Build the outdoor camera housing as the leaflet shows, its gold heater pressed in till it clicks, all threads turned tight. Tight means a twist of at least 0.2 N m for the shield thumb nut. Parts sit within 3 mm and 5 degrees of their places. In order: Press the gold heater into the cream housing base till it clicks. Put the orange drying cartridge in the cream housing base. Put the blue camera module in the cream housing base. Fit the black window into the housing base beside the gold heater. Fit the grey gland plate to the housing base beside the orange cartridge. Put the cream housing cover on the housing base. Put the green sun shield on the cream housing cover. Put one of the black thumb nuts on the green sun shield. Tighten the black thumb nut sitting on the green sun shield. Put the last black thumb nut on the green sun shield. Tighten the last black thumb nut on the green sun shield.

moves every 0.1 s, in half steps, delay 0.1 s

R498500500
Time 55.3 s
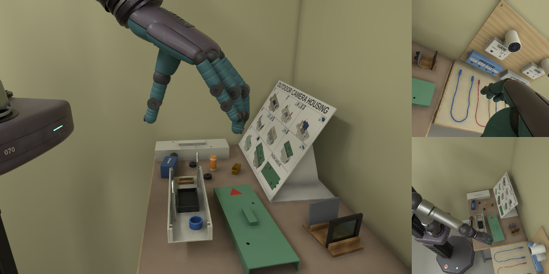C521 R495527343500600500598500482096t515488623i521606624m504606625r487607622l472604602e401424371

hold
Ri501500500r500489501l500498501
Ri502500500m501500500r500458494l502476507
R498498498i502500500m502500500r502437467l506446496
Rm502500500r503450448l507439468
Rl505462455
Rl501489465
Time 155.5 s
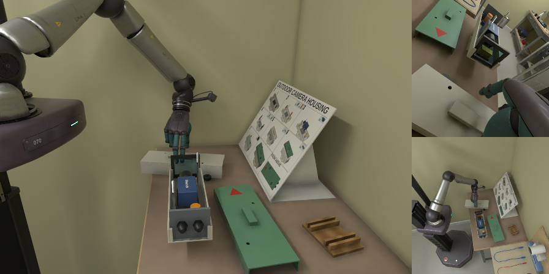C521 R478598473500600500486500401096t515488623i524603625m506606625r490540566l479539559e429481467

R498528498
hold
hold
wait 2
Rt500504501i500497500m500495500
Ri500497500
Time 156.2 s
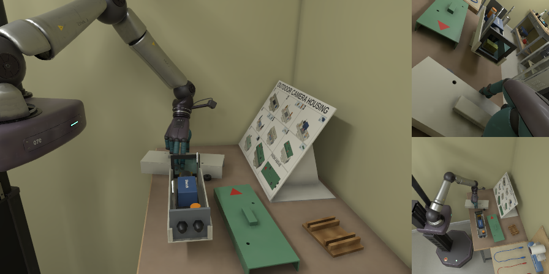C521 R478603473500600500486500401096t515488623i524603625m506606625r490540566l479539559e430485469

Rt500504501i500500499m500495500
Rt500505501i500505499m500495500
Rt500502500m500495500
Rm500495500
Rm500495500
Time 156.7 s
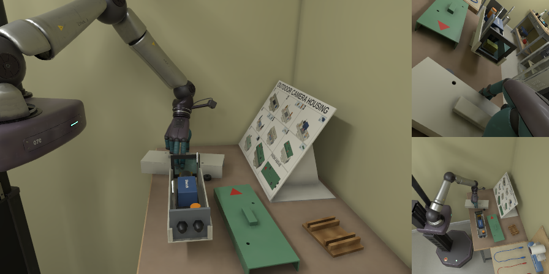C521 R478603473500600500486500401092t515493624i523601626m506598625r490540566l479539559e430485469

Rt500503501m500499500
Rt500516502i500496501m500495500r500500499l500501499
Rt501529503i500490503m500489500r500500497l500500498
Rt501537501i500486503m500483499l501500497
Rt501534500r500500497l501500497
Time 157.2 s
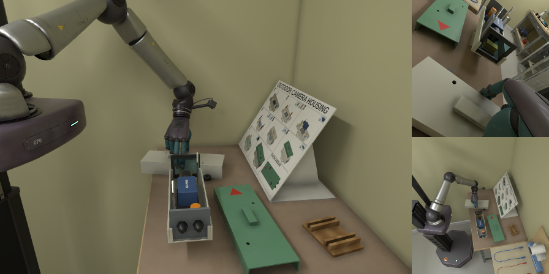C521 R478603473500600500487500401086t515496625i523599626m506596625r490540564l479539558e430485469

Rm499481499r500500497
Rr500500497l500500498
Rr500500497l500500498
hold
Rm500482499r500501497l500501498
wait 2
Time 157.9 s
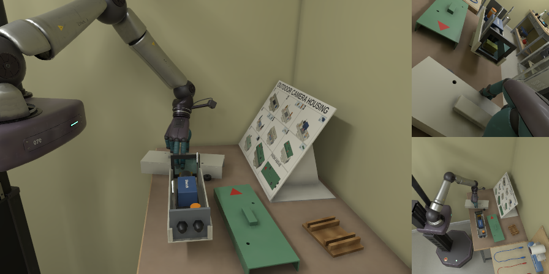C521 R478603473500600500486500401085t515497625i524599626m506596625r491540559l479539553e430485469

Rt500533500i499487502r499501499l500501499
hold
hold
Rr500501499l500501499
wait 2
R498466500500506500500
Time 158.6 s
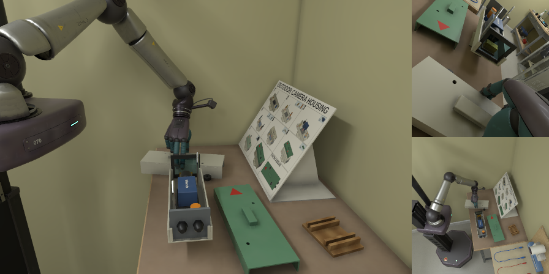C521 R478603473500600500486500401085t515497625i523598627m506596625r490542556l478542551e430485468

R498430498500514500500
R500386496500526500500
R500356490500534500500
R501346472500540500500
R504350448500544500500e501412438
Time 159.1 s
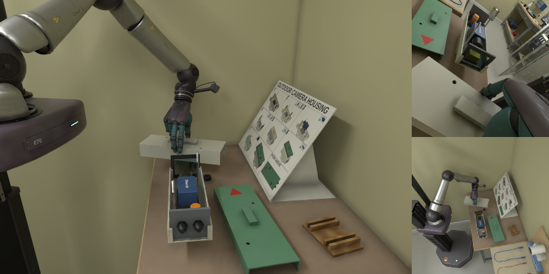C521 R479585472500600500472500404085t515497625i523598627m506596625r490542556l478542551e429476465

R506370418500546502500
R511386394500546500500
R514404376500544500500
R514416368500542500500
R514422362500542500500
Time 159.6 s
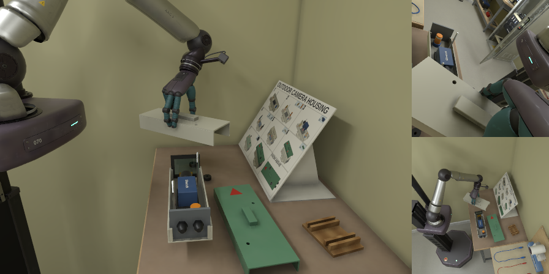C521 R481561454500600500443501418085t515497625i523598627m506596625r490542556l478542551e429458451

R514424360500542500500
R514424359500542500500
R514424359500542500500
R514430359498544500500
R514444360498546500500
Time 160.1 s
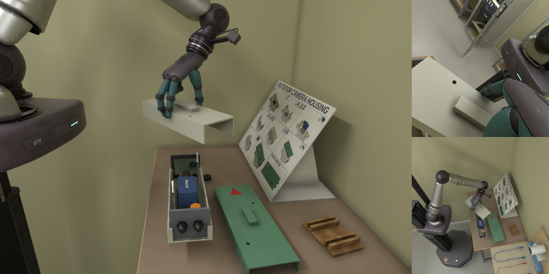C521 R484546425500600501421501438085t515497625i523598627m506597625r490542556l478542551e430448436

R512494374498552500500
R511550398500558500500
R505604434500556500500
R502630466500548500500
R497626488500538500500
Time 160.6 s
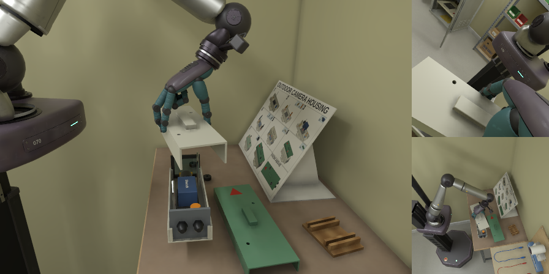C521 R487552404500600500404500472085t515497625i523598627m506596625r490542556l478542551e439450429

R496606496500530500500
R496566498
R496532498500510498500
hold
hold
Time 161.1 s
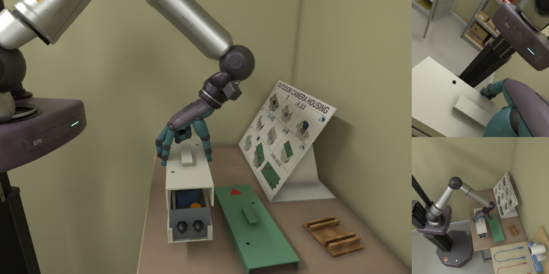C521 R487570403500600500401500489085t515497625i523598627m506596625r490542556l478542551e451461430

R498494498500500500500
hold
hold
R498496498
R500498498500500502500
R502498500500500506500
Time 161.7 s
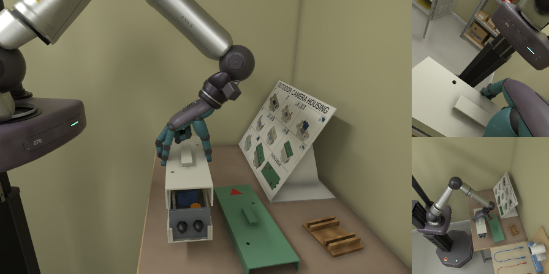C521 R487570403500600500401500489085t515497625i523598627m506597625r490542556l478542551e451461430

R506500500500500510500
R506500500499500512500
R506502500500500510500
R502504500
R498504500
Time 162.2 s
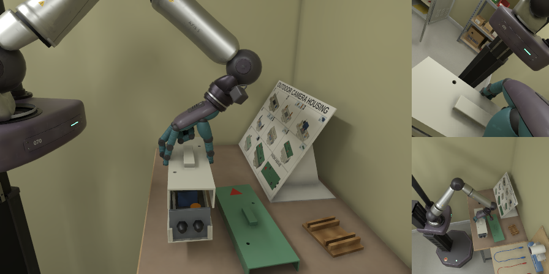C521 R488570403494600499401494489085t515497625i523598627m506596625r490542556l478542551e454464430

R496504500
R494502498500500500500
R492500498
R490500498500500498500
R490500498500500494500
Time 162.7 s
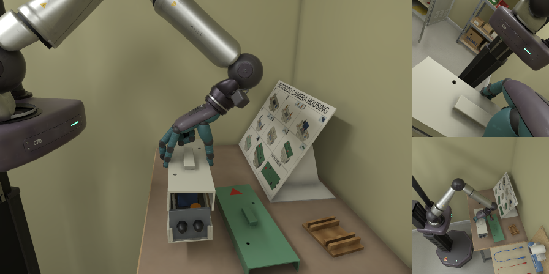C521 R488572403493600499401493489085t515497625i523598627m506596625r490542556l478542551e455466430

R490500498500500490500
R492498498501500488500
R492498498501500488500
R496498498
R498498498
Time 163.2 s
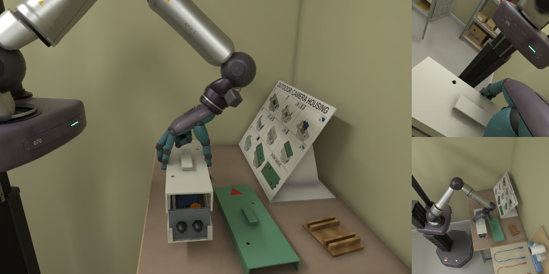C521 R487573403499600499401499489085t515497625i523598627m506596625r490542556l478542551e452463431

hold
hold
hold
R498496500502500500500t502532500i499489502m500481499r500501500
R498498500
hold
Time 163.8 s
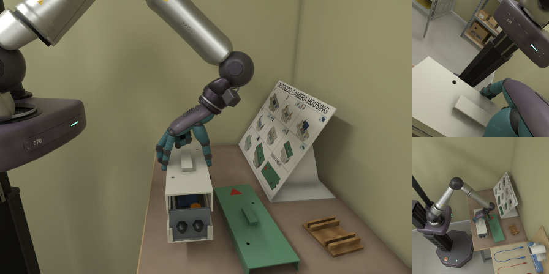C521 R487573403500600500401500489085t515497625i523598627m506597626r490543556l478542551e452463431

R496500498
R496502498
R496506498
R498506498
R498504498
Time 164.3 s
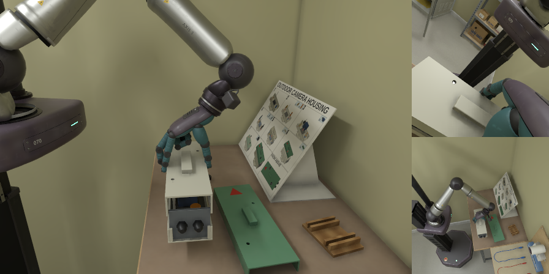C521 R487574403500600500401500489085t516497625i523598627m507597626r490543556l478542551e453463431

hold
hold
hold
R498510500
R498524500
R496536500498500498500
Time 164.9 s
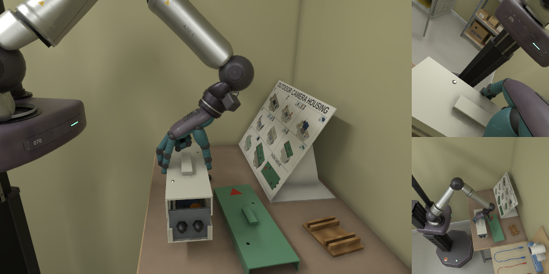C521 R487575403500600500401500489085t516497625i523598627m507597626r490543556l478542551e453464431

R496536500t500531500i500488502
R496524500
hold
R498500498500500500500
hold
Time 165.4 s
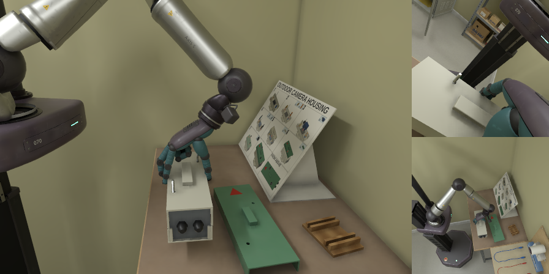C521 R487582403501600499401501489085t515497625i523598627m507596626r490543556l478542551e456468432

hold
R498500498t500524501i500492502m499485500
R498498498t500508501i500497501m500495500
Rt500499500i500501500m500501500
Rt500497500i500502500m500503500
R498490500t500496499m500505500
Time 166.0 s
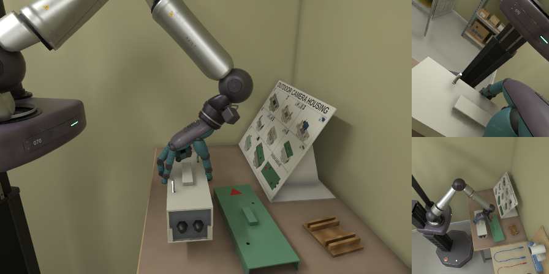C521 R487582403500600499401500489089t515495624i524600626m507598626r490543556l478542551e456468432

R498480500t500494499i500504499m500509500r500499502l500498504
R498464498t500494498i500505498m500507499r500498506l500499503
R498452498t500496499r500499504l501498506
R498458498l501500503
Ri500501500r500500502l500500503
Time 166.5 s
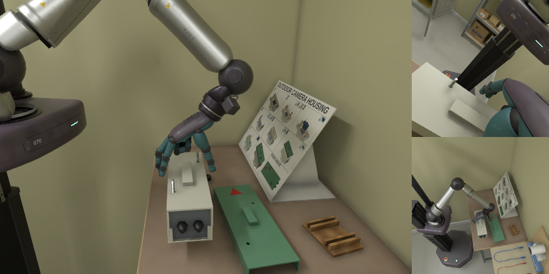C521 R487576403501600499401501489096t515488623i524605624m507607625r490541561l478540556e454465432

Rl500500502
R498498498r500500502
Rr500500502
Rr500500502l500500501
R514492495t500517501i500489501m500487500r500499503
R546480490500498500500i500488501
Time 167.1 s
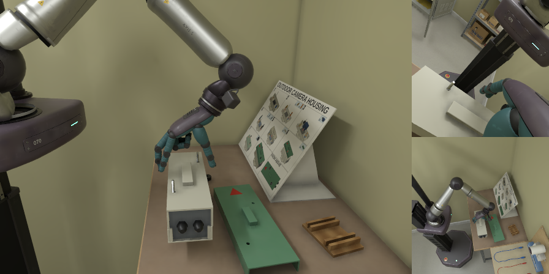C521 R487574403501600499401501489096t515488623i524605625m507606625r490541564l478540559e452463431

R583468482500496500500t500514500i500488500m500487500
R611458477500494500500t499513500i500489500m500487501
R627458474500494500500t500515500i500488500m500488500
R635466472502494500500t500508500i500488500m500488500
R625502474502494500500t500504500i500490500m500490500
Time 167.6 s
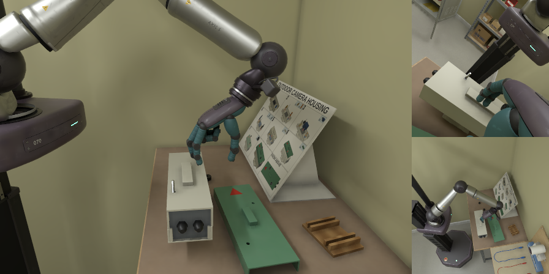C521 R507567400500600499401500486053t515515624i523583626m506584625r490540566l478540559e459469427

R601552479502492500500t500502500i500495500m500495500
R567600485500492500500i500497500m500496500
R534630492500492500500t500499500m500499500
R512632497t500508499i500494499m500494499r500500499l501500499
R500618498502496498500t500502500i500499500m500499500r499500500l501499501
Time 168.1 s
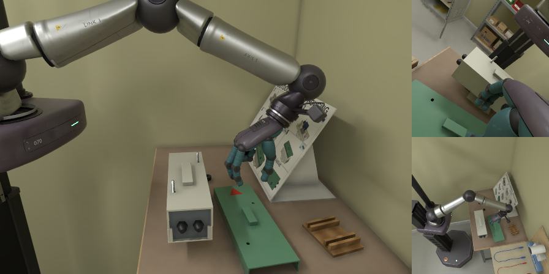C521 R524582396499600499402499481043t515517624i523575626m506575625r490540566l478540559e473490419

R496586498t500509499i500496499m500496499r500500499l501500500
R496550498t500498500i500502500m500502500r500500501l500500501
hold
Rm500503501
Rt500498501
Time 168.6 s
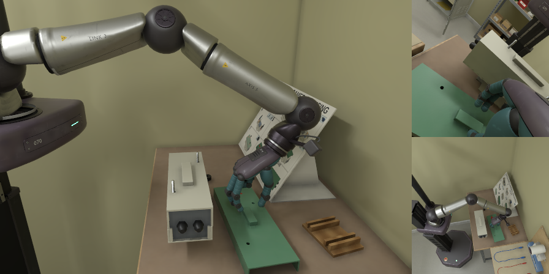C521 R524596396500600500402500480039t515520624i523574625m506574625r490540567l479539560e476501418

Rr500500499
Rt500505500i500496500m500495500
R498510498
R496522498500498500500t500505500i500496500m500495500
R496532498t500504500i500496500m500495500
R496532500t500503500i500496500m500495500
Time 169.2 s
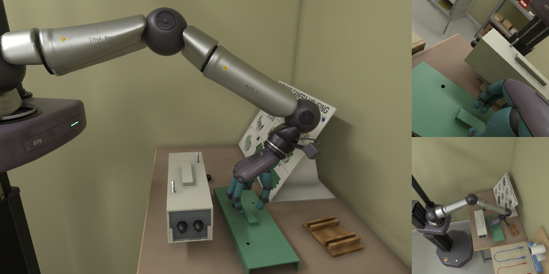C521 R524598396500600500402500479031t515524624i523570625m506570625r490540566l479539560e476502418

R498526500t500504500i500496500m500495500
R498518500t500504500i500496500m500495500
Rt500504500i500496500m500495500
R498502498t500504500i500496500m500494500
R498500498t500504500i500496500m500500499
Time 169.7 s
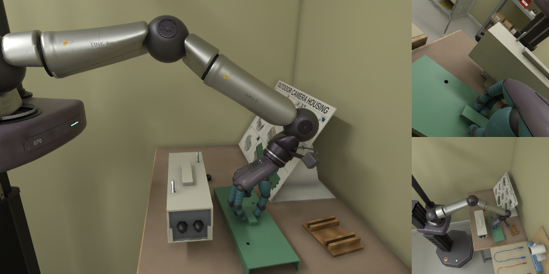C521 R524603397500600500402500479019t515529624i523564625m506563626r490540566l479539560e476506418

Rt500499500i500496500
Rt500502499i500501500m500498499
Rt500508498i499497499m500493499r500500499l500500499
Rt501516496i499494498m499491498r500500497l500500497
Rt502520494i499491497m499490496l501500497
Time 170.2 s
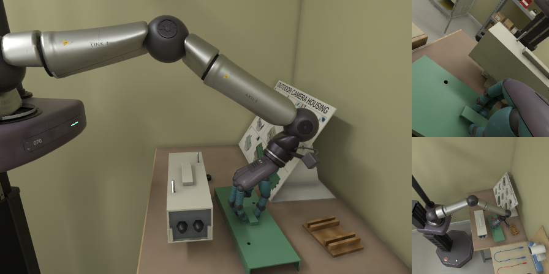C521 R524603396500600500402500479016t515530624i523562625m507561626r490540565l478539559e476506418

R498480498r500500497
R498446498i499491497m500489496r500500497l501501498
R498400498l501500498
R496362500r500500497l500500498
R494338500m499490495r500500497l500500498
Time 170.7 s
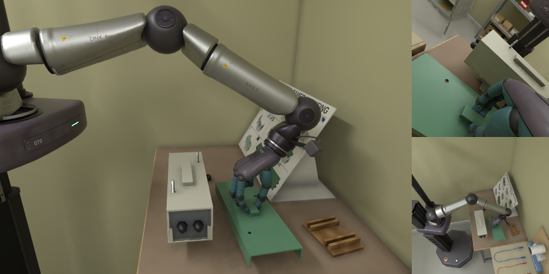C521 R524594396500600500402500479015t516531624i524561625m507561626r490540561l479540555e476501419

R490330500
R472336503r500501498l500501498
R441352513
R409374522500502500500
R381396529r499501499l500501499
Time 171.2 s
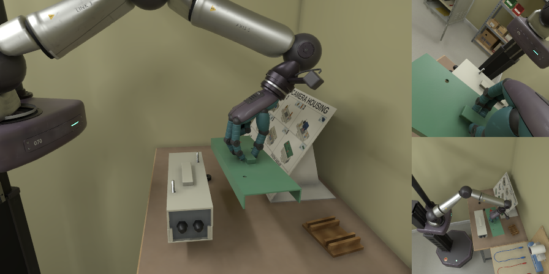C521 R519561398500600500402500479015t516531624i524561625m507560626r490541558l479541552e467478421

R362418532500506500500
R352438535500508502500
R366486532500510502500r500501499l500500499
R397552523500510502500
R435602513500510502500
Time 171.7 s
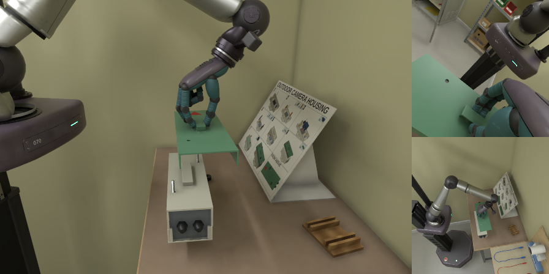C521 R492549405501600500401501483015t516531624i524561625m507560626r490542556l478542551e445454427

R468618507500508502500
R486592501
R492552498
R494520498500502498500
R496502498
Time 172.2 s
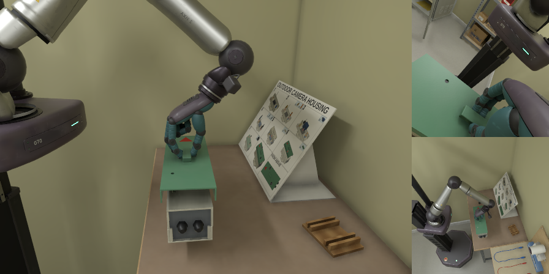C521 R487567406499600500401499487015t516531624i524561625m507560626r490542556l478542551e449459431

hold
hold
R498500498502498500500
R496504498506496498500
R496506498
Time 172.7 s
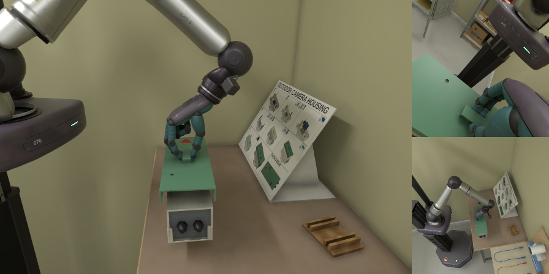C521 R487568406500600500401500487015t516531624i524561625m507560626r490542556l478542551e449459431

R496506498
R496504500
R498504500
R498504498
R498506498
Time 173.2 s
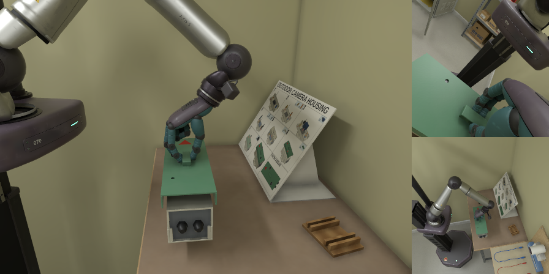C521 R486570406501600503401501486015t516531624i524561625m507560626r490542556l478542551e450460430

R496506498
R496504498
Rt501519494i499492498m499489495r500501500
R498498498
hold
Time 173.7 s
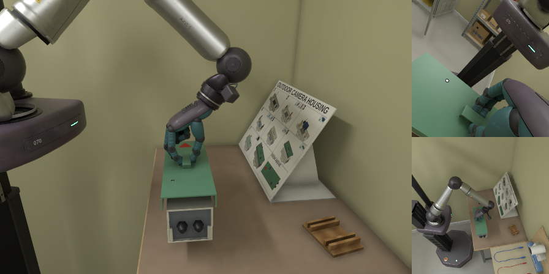C521 R486571406501600503401501486015t516531625i524561625m507560625r490543556l478542551e450460431

hold
R498508498502498500500
R496518498504498500500
R496518498
R498510498504500500500
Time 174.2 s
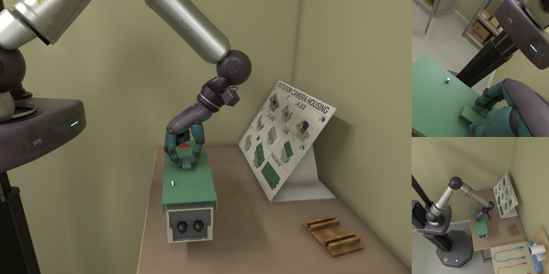C521 R486573406501600504401501485015t516531625i524561625m507560625r490543556l478542551e451461431

hold
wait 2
Rt500510498i499496499m500494498
R498498498t499500500i500499500m500499500
Rt500498500i500502500m500502500
R498494498500498500500t500496500i500504500m500504500
